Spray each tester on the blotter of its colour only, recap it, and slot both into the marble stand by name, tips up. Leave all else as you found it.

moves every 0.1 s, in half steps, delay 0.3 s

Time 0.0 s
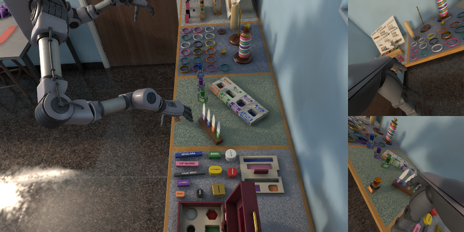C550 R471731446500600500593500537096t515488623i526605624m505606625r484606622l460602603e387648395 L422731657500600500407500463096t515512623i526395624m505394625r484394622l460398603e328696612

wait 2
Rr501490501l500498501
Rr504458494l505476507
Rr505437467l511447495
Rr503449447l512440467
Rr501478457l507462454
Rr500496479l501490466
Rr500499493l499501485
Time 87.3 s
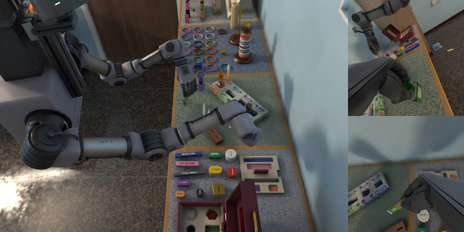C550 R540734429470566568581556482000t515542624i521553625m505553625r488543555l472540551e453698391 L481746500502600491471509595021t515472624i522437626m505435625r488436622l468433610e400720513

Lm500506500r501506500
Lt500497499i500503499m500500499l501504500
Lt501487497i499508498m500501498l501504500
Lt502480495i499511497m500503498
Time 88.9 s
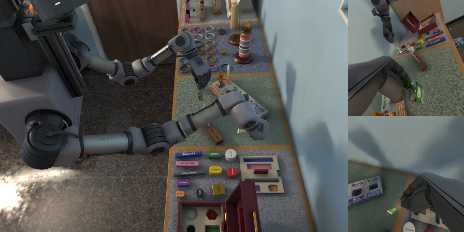C550 R549725424479589540596526493000t515542624i521553625m505553625r488543555l472540551e456692395 L506736503505600493440509580014t514469624i522441626m505440626r489447622l470446610e419715505

R533458482461466461500 L621496511502450498500
R525470486472474470500 L591502508502462498500
R513484491483484481500 L556510504502476498500
R504494496 L524516502502488498500
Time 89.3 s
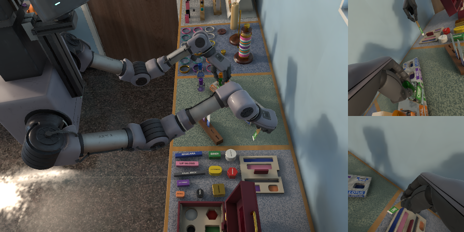C550 R556717419501600510599498514000t514542624i521553625m505553625r488543555l472540551e455690398 L532735506507600495416509553014t514469624i522441626m505441625r489447622l470446610e436705496

R500498500498498498500t503514495m500494496 L508514501
L500508502502498500500
hold
hold
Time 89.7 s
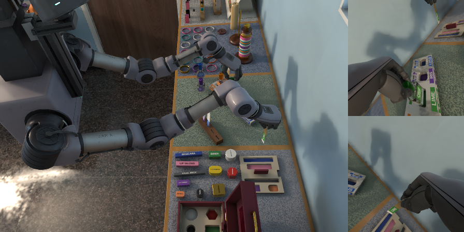C550 R558714418509600502597491522000t515542624i521553625m505553625r488543555l472540551e455691398 L539737506508600496410509544014t514469624i522441626m505441625r489447622l470446610e440701493

hold
hold
L500502500
L500504500496496500500
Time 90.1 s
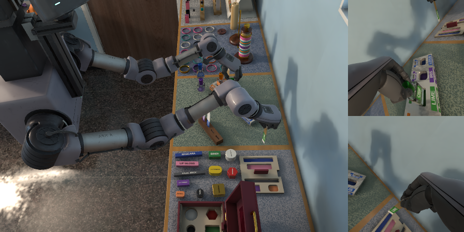C550 R558714418509600502597491522000t515542624i521553625m505553624r488543555l472540551e455691398 L539738506508600497410508543014t514469624i522441626m505441625r489447622l470446610e440701493

L500508500t505477492
L498510502496496500500
L500510502
L500510502
